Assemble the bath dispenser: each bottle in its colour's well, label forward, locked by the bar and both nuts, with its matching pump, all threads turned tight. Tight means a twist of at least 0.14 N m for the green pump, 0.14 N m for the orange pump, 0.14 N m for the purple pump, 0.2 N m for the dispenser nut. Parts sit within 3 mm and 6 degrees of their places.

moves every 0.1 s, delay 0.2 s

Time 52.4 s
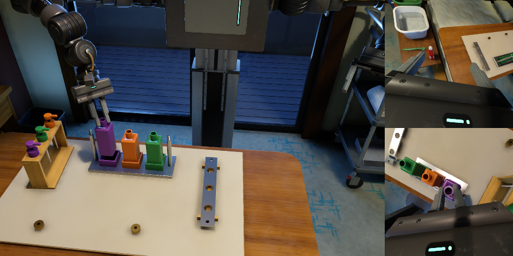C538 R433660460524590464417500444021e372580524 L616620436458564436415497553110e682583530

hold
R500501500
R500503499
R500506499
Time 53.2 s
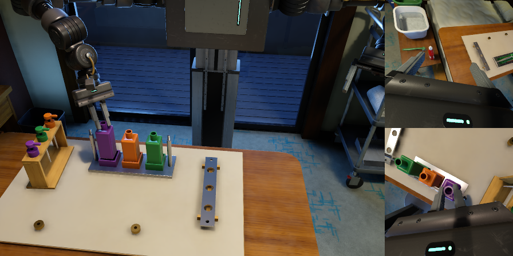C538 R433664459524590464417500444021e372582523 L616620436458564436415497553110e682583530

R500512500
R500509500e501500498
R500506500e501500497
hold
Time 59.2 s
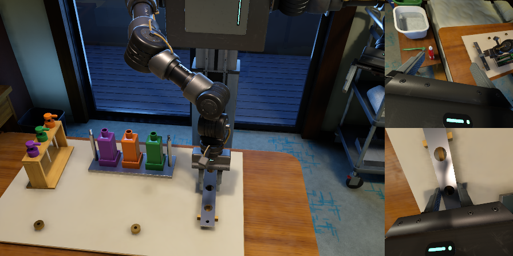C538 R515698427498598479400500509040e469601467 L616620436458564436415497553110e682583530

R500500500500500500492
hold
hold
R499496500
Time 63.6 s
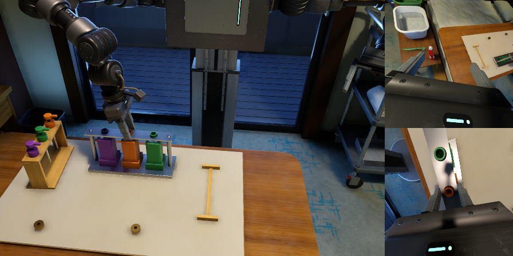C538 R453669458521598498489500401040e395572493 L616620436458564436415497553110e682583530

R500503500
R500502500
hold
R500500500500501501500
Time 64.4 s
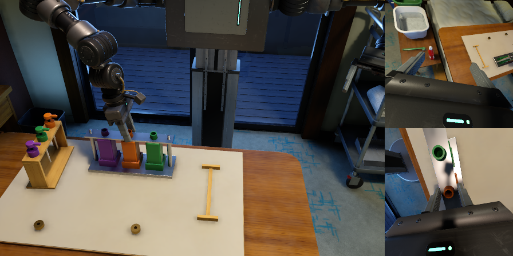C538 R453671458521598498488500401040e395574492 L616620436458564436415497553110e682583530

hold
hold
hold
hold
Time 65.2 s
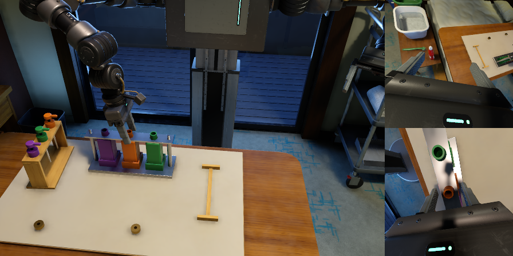C538 R453671458521598498488500401056e395574492 L616620436458564436415497553110e682583530

R501481492500505499500
R503479482499512498494
R505483471499519497500
R507493460498526496500e509500491
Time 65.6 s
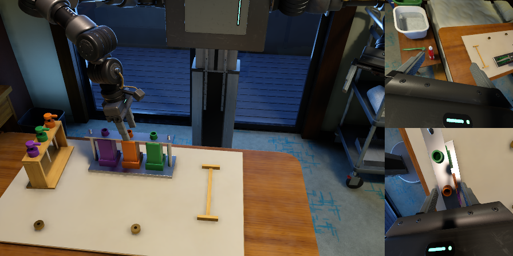C538 R453665456521598497484500401056e395572493 L616620436458564436415497553110e682583530

R508505452497531495500
R508518449497534495500
R508528448496535495500
R507533449495534496500
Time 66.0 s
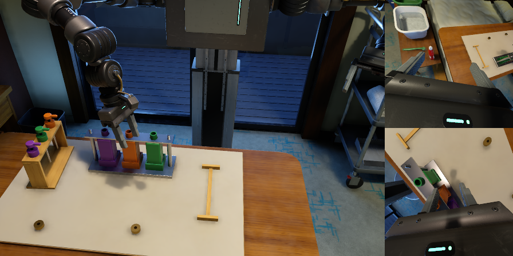C538 R457664440524596486449500414050e398572490 L616620436458564436415497553110e682583530

R506534449495534497500
R506535448494535497500
R506535449494535498500
R505533453494532499500
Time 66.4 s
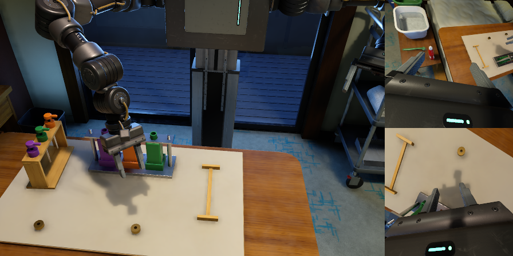C538 R460678417517593469412500452050e410587479 L616620436458564436415497553110e682583530

R505529457494529499500
R503524466495523499500
R502516477496516500500
R501509487497510501500
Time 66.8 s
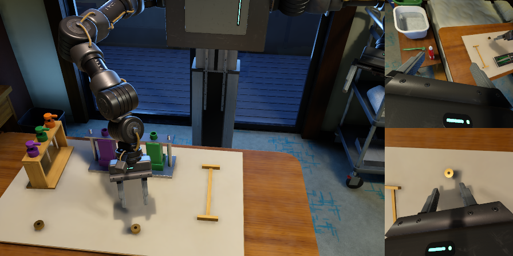C538 R462689401506591459401500486050e422597474 L616620436458564436415497553110e682583530

R500504495
hold
R500500500500500500500
R500500500
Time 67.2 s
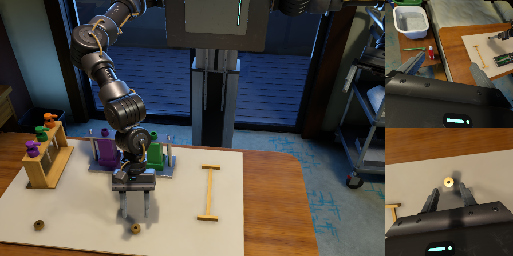C538 R463692397500590456400499498050e429602472 L616620436458564436415497553110e682583530

hold
R500500500500500500492
R500502500
R500504498
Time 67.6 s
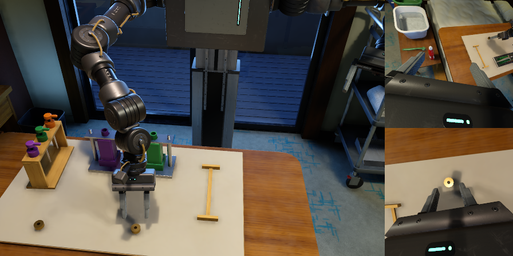C538 R463692396501590456400500498049e429602472 L616620436458564436415497553110e682583530

R500509496
R499512493
R499514492
R500514493
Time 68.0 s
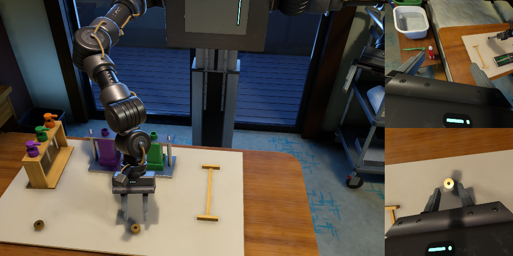C538 R463695395501590456400500498042e432605471 L616620436458564436415497553110e682583530

R500511494
R500507496
hold
hold
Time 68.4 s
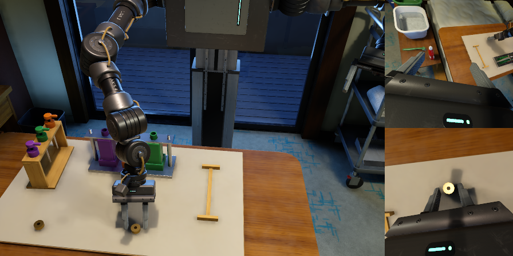C538 R463700392501590456400500498042e436608471 L616620436458564436415497553110e682583530

hold
R500500500499499500477
hold
R500500500500500500500
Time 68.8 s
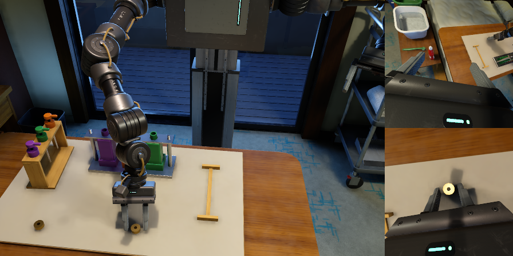C538 R463700392501590456400500498042e436608471 L616620436458564436415497553110e682583530

hold
hold
hold
hold
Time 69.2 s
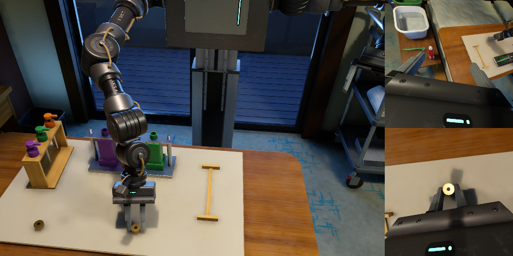C538 R463700392501590456400500498026e436608471 L616620436458564436415497553110e682583530

R499500501500500500490
hold
hold
R500500500
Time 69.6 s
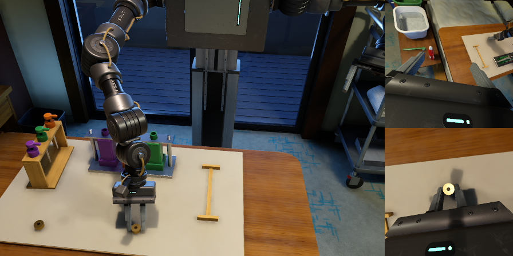C538 R463700392501590456400500498026e436608471 L616620436458564436415497553110e682583530

hold
hold
R500496500
R501491502500499500500
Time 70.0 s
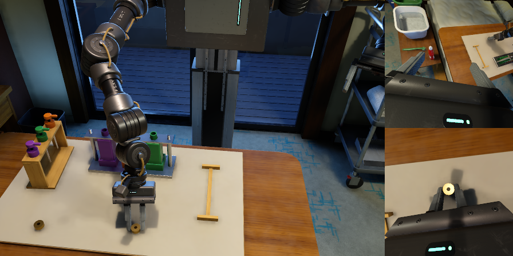C538 R463700392501590456400500498026e436608471 L616620436458564436415497553110e682583530

R503484508500498500500
R506478517500496499500e478479503
R510471528500493499500
R513469538500490500500
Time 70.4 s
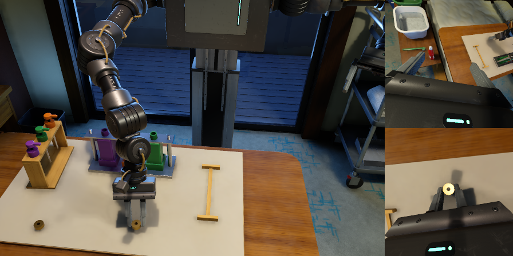C538 R464695395502590456400500495026e431604471 L616620436458564436415497553110e682583530

R516468545500488500500
R517468548501488500500
R517467549501488500500
R518467549501487500500
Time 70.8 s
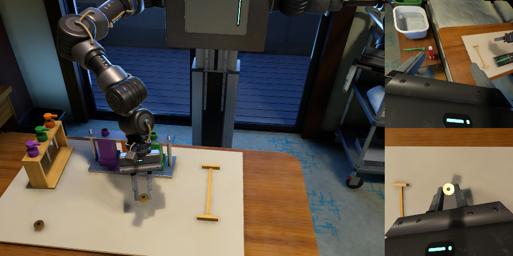C538 R469682412509589456402500481026e418593475 L616620436458564436415497553110e682583530

R518468550501487500500e484474509
R518468549501487500500e488474508
R518471550501487500500e491476507
R517475550501487500500e492479507
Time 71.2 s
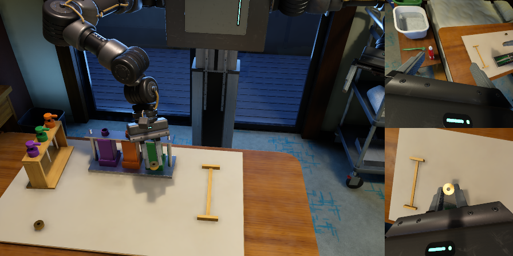C538 R475671429515590458406500466026e412586478 L616620436458564436415497553110e682583530

R516482547500488500500
R514490540500490500500
R511497529501492500500
R507501519501495500500
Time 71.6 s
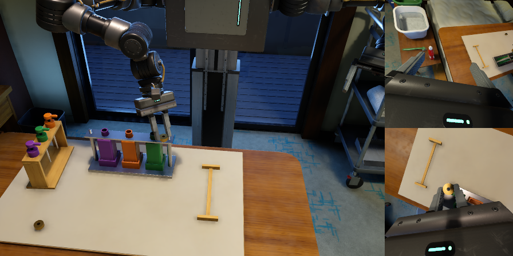C538 R481662448521589461413499451026e409578481 L616620436458564436415497553110e682583530

R504502510
R501502504500499500500
hold
R500500500
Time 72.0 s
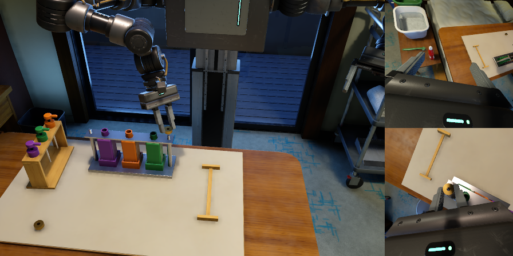C538 R483662455524590463416500446026e409578480 L616620436458564436415497553110e682583530

hold
R500500500
R500502500
R500504500
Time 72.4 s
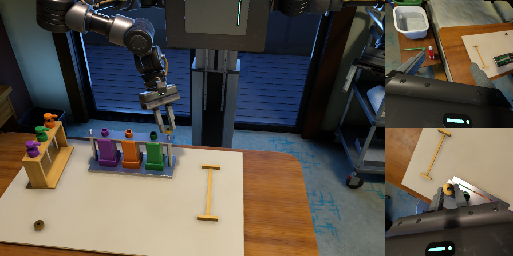C538 R483662455524590463416500446026e409578480 L616620436458564436415497553110e682583530

R500505500
R500505500
R500505500
R500505500
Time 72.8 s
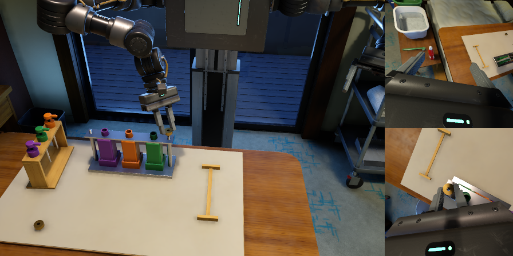C538 R483664455524590463416500446026e409579480 L616620436458564436415497553110e682583530

R500505500
R500505500
R500504500
R500503500
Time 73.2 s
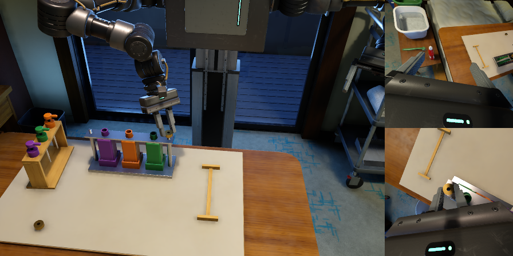C538 R483666455524590463416500446026e409581480 L616620436458564436415497553110e682583530

hold
R500500500
hold
hold
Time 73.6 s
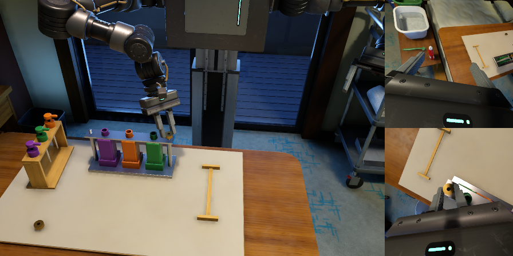C538 R483667455524590463416500446026e409582480 L616620436458564436415497553110e682583530

hold
hold
hold
R500500500500508499500
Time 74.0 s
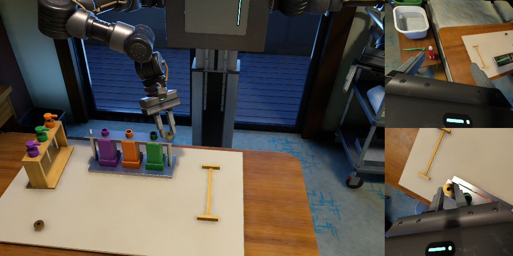C538 R483667455524590463416500446026e409582480 L616620436458564436415497553110e682583530

R500500500500516499500
R500500500500521500500
R500500500500522500500
R500500500500522500500
